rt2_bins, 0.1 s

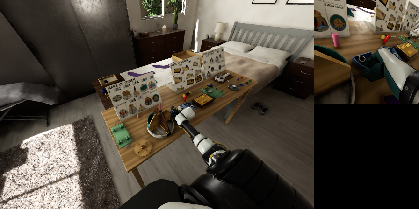R 477 -553 26, 31 18 -94, 67 -74 8, 10, tips 15 29 125, 15 64 126, 6 43 74, -10 40 66, -21 39 60. Base. Head -34 43. Camera 38 -92 743, 61 -39 -69, -56 -83 -3

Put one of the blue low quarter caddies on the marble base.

0 128 128 128 128 128 128 232 128 131 128 128 126 128 128 128 128 128 128 128 128 128 128 128 128 128 128 128
